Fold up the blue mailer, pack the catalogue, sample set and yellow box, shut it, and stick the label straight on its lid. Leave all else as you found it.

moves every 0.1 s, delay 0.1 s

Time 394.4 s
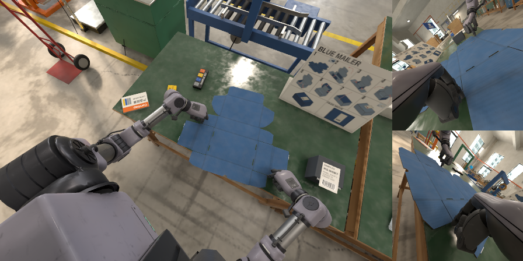C568 R593692260493597522468477592000t521544581i521552626m505543575r489540566l473538560e542650182 L511692336522597496404523518000t521456580i520456623m505457574r489460566l473462560e423646285

R497502471i500502501 L527502496i501487504
R496503471i500502501 L525502494
R493509472 L512502487i501488504
R489515473 L496502479
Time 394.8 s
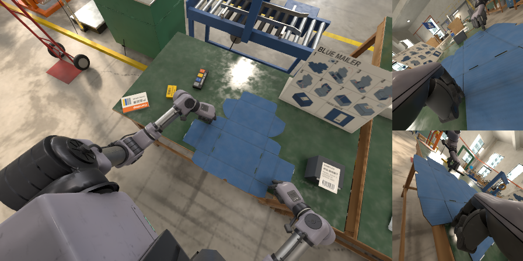C568 R592692248493597522468477592000t521544581i521550626m505543575r489540566l473538560e541651169 L521692335522597496404523519000t521456580i520454624m505457574r489460566l473462560e435649283

R484520471i500501500 L486503473
R480524468 L484503469i501488504
R476524463i500497499 L483503467i501486504
R476521464 L483503468
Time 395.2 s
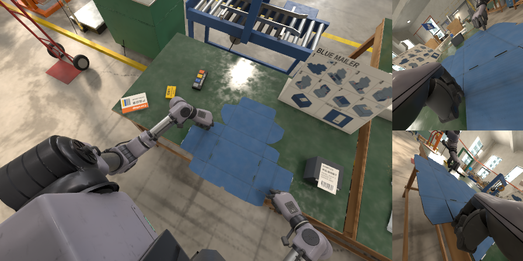C568 R587696237493597522468477592000t521544581i520548625m505543575r489540566l473538560e539650156 L517692325523597496404523518000t521456580i521447626m505457574r489460566l473462560e429650275

R489502484i500502501 L490502481
R499499497 L498502494i500495501
Li500496501
Ri500505502 Li500497501
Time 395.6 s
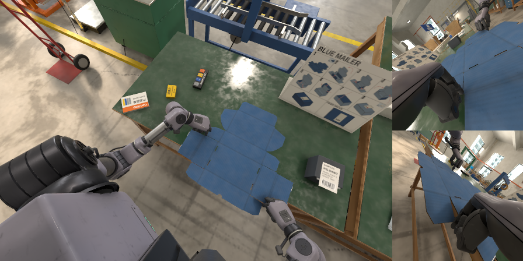C568 R583698231493597522468477592000t521544581i520544624m505543575r489540566l473538560e536648148 L513692319523597496404523518000t521456580i521445627m505457574r489460566l473462560e424650269

Li500499500
Ri501506502
R499498500 Li500502500
R500492497i501506502 L501500503i500502500
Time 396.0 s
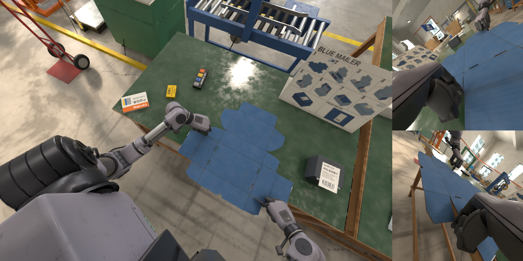C568 R583698231493597521468478592000t521544581i520546624m505543575r489540566l473538560e536648148 L514692319523597496404523518000t521456580i521446627m505457574r489460566l473462560e424650269

R501485494 L502496508i500503499
R503481493 L503489510
R503478493i500499500 L502482510i500505499
R503470493i500498499 L500477507
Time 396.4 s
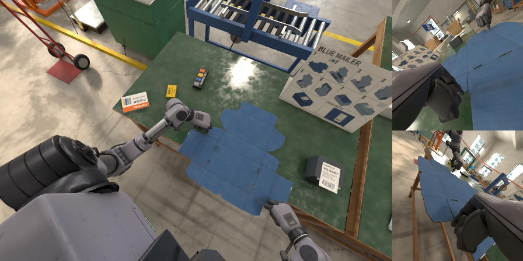C568 R584692229493597521468478592000t521544581i521549625m505543575r489540566l473538560e538646143 L514689322522597496404523518000t521456580i521449626m505457574r489460566l473462560e425650272

R502466494 L499475505
R501478496 L500484502
R500493499
hold
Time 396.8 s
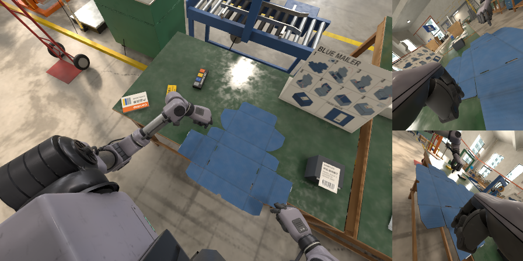C568 R585681226493598521468478592000t521544581i520547624m505543575r489540566l473538560e544641135 L514681324522597496404523518000t521456580i520454624m505457574r489460566l473462560e423648277

hold
hold
Lt505495503i501484504m500500506r500500501
Lt519481508i505449503m500489531r500500518l500501506
Lt529466507i508423488m500446550r499477546l499493528
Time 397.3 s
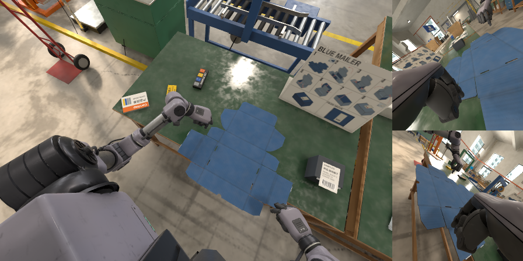C568 R584680226493597521468478592000t521544581i520547624m505543575r489540566l473538560e544641135 L514681324522597496404523518000t522455581i521451625m505457576r489460567l473462560e423648277

Lt528458498i508420468m500403528r494426547l492456543
Lt516459487i505451471m500404493r491400512l484420521
Lt504473486r493423484l485430499
Li500496496m500482485
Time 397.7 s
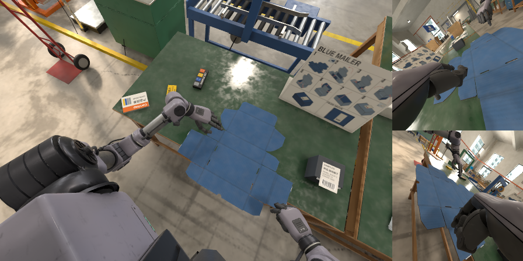C568 R585681226493597521468478592000t521544581i520547624m505543575r489540566l473538560e544641135 L514681324522597496404523518031t559410584i530362604m505366618r484391620l465419605e424648277

Li500497496m500496495r499491491l498491493
Ri500498500 Lt498498499r500496496l499493493
Rt507507504i501514504m500500505r500500501
Rt521521508i504547503m500511531r500499515l500499506 Li500499498
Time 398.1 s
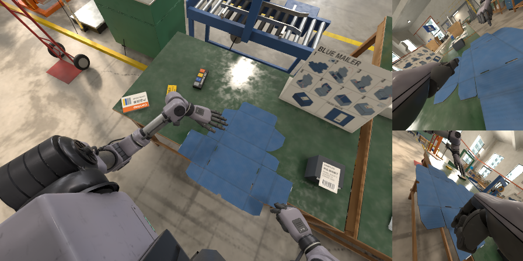C568 R584681226493597521468478592000t521544581i520547624m505543575r489540566l473538560e544641135 L514681324522597496404523518029t557397575i530358599m505347602r480356599l456381589e423648277

Rt530535505i508576488m500554550r499525547l499507528 Li500498497
Rt527542496i508576471m500597528r494577547l492544543 Lt501500500
Rt514540485i505546473m500596493r492597517l484580521 Li500497497
Rr493578482l485570499 Lt499500500
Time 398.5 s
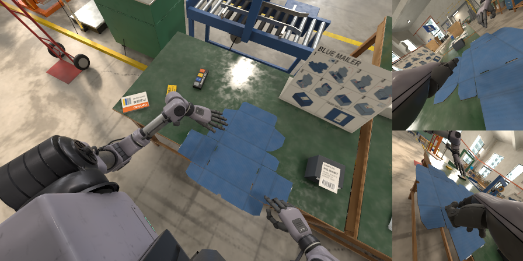C568 R584681226493597521468478592016t554578588i528622616m505596627r487566616l472547591e544641135 L514681324522597496404523518028t556396575i530359600m505347602r480355597l456378585e423648277

Rt496512493 Lt498499500i500497497
Rt495504498i501505495m500504495l498509493 Lt499500500i500498497
R497502499t498502499r500503497l498507493 L499501503
R483509492497497499500 L496508517500499499500
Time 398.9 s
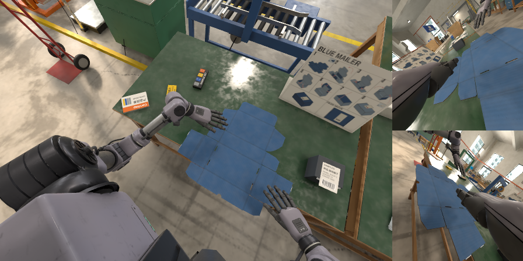C568 R584681226493597521468477592028t556603575i530641600m505653603r480643599l457617591e544641135 L514681324522597496404523518029t555396575i530356597m505347602r480355597l456378585e423648277

R468517484495493498500l499503496 L492516531500497497500i500499498
R460521481494492498500 L490520538499497496500i500499498
R460521480494492498500 L490521539499497496500i500499498
R466521483495493498500 L491519538500496496500
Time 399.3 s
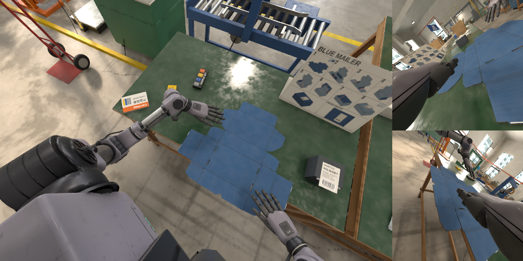C568 R573687220494599515460484590029t556604574i530644597m505653602r480644598l456622585e534642132 L512687335526596495405526515029t555396575i530358599m505347602r480355597l456378585e421645285

R472523485495494498500 L491519538500496495500
R482525491 L492521536500497496500
R493525497 L495522532500499496500
R501524500 L502523522500501496500
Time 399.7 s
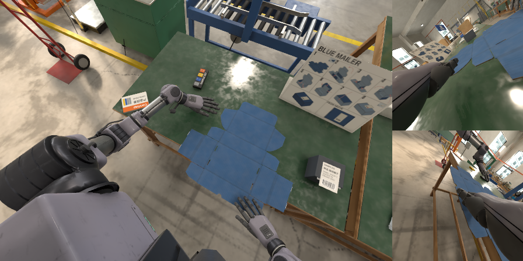C568 R561697214496600508453491588029t556604574i530644597m505653602r480644598l456622585e520644134 L508695351532594496406533510028t555396575i530359600m505347602r480355597l456378585e424641295

R501522500 L508523511500502497500
R500514500 L521515496500503498500
L533505484500503500500
L538501480500503501500
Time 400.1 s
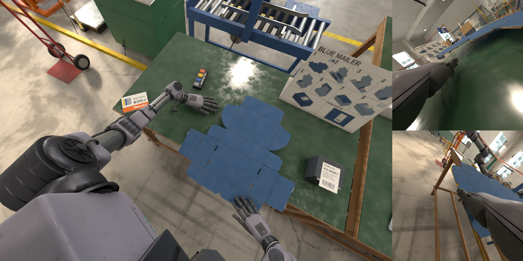C568 R560706214495600508453491588029t556604574i530644597m505654602r480645597l456622585e518646137 L512704357538593494408538513028t555396575i530359600m505347602r480355597l456378585e435640300

L540500480500503500500
L539500481501503500500
R500497500 L536500482501502500500
R500483501 L523500488500501500500
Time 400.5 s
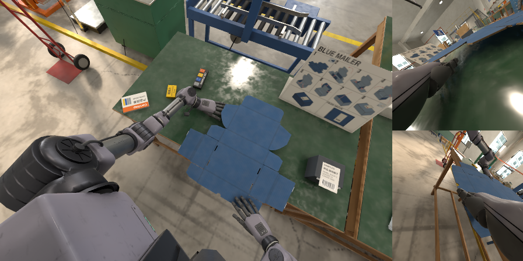C568 R561706214496600508453491588029t556604574i530644597m505654602r480645597l456622585e518646137 L527704349537593493409538517028t555396575i530359600m505347602r480355597l456378585e448643295

R500468505r500499501 L507500496
R501463513
R503467522
R508479536
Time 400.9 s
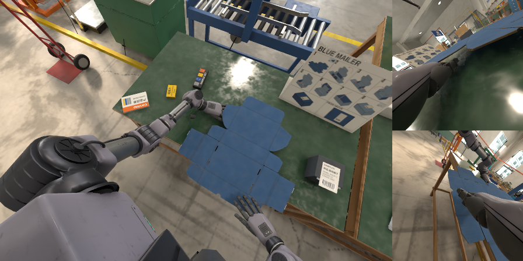C568 R561694216496600508453491588029t556604574i530644597m505653602r480644598l456622585e520646137 L535705345537593493409537518028t555396575i530359600m505347602r480355597l456378585e452644293

R510490549
R510495555
R510497552
R508508538
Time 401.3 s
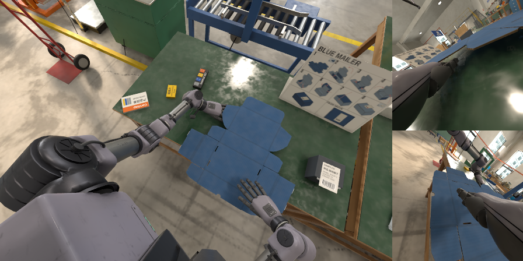C568 R565688236495600508453491588029t556604574i530644597m505653602r480644598l456622585e519653163 L535705345537593493409537518028t555396575i530359600m505347602r480355597l456378585e452644293

R506519525
R503525513
R501526504500500499500
R501527501
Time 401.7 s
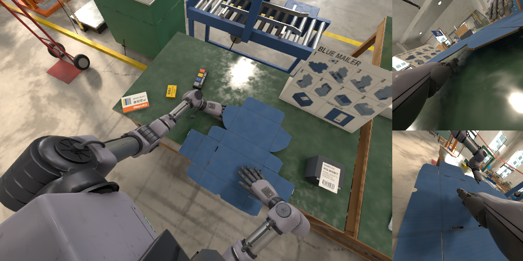C568 R567695248495600508453491588029t556604574i530644597m505653602r480644598l456622585e519654179 L535705345537593493409537518028t555396575i530359600m505347602r480355597l456378585e452644293

R501525500 L502498500500502500500i500498497
R500517499r500500501 L512489503500510500500
R499511499i500497504m500496505 L521479504500518500500i500497496
Ri500496504m500493509 L521470497500519500500t501500500
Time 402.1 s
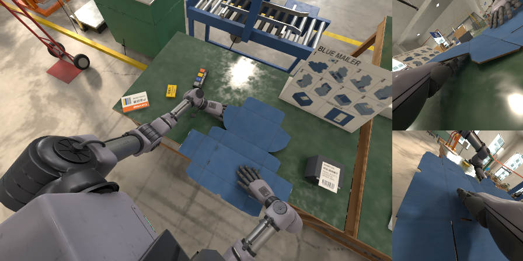C568 R568703249495599511453488587033t556604574i531646593m505659595r480648594l456622585e520654178 L537703345536593490410537524028t555396575i530360601m505347602r480355597l456378585e456642296

Rm500492510r501495506 L514469485499516500500t501500499
Ri499495505m500491511 L506472474498512501500t499499499
Ri499494506m500493509 L501475470496509503500t501499499
Ri499494506m500492509r500496504 L496482466493505505500
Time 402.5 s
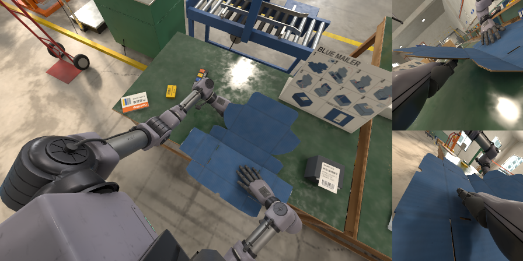C568 R568703250494599513453486587032t556604574i531645595m505657597r480647595l456622585e520654176 L544691340533593482419538545028t554396574i530359601m505347602r480355597l456378585e463638299

Ri500497502m500491510 L491490465490502507500
Ri499494505m500491511r500496504 L487494464488500510500t499500500
Ri500497501m500491510 L485494466487499511500t497499500
Ri499494504m500490511 L483495467487499512500t503501500
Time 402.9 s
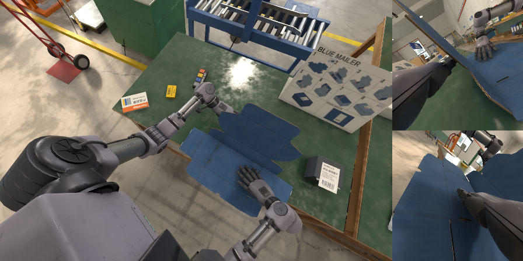C568 R568703250494599513453485587031t556604574i530644596m505656598r480646596l456622585e520654176 L540685324522592468417535543027t554395574i530359600m505347602r480355597l456378585e460643291

Ri500497501m500489512r500496504 L481496467488500512500t507503500
Ri500500498 L480496466491500513500t507503500
Ri500499501m500488513r501496505 L479496468494501514500
L478498469497502514500t505502500
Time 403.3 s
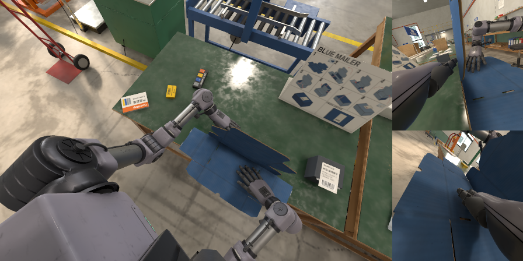C568 R568703250494599513453485587031t556604574i530644594m505657598r480646596l456622585e520654176 L532682309505588452410525536027t553395574i530359600m505347602r480355597l456378585e456648283

Ri500498503m500487514 L478502468499502513500t503501500
Ri500498503m500486515r501495506 L479509469501502511500
Ri500498503m500485515r501494506 L481514472503502508500t503501500i500498497
Ri500498504m500485516r501494507 L486518479503501505500t501500500i500498497
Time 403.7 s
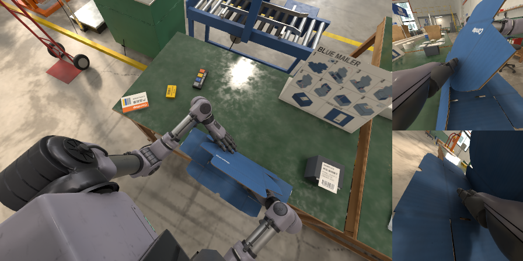C568 R568703250494599513453485587031t556604574i530644594m505657598r480646596l456622585e520654176 L523683295488586451408508537028t556396574i530359600m505347602r480355597l456378585e453651271

Rm500484516 L491519486t499500500i500498497
Ri500497503m500483516l500500501 L493515491i500499499
R498508495i500497503m500483517l500501500 L495511492i500501500m500502503
Ri500497503m500483516l500501499 Li500502502m500504506
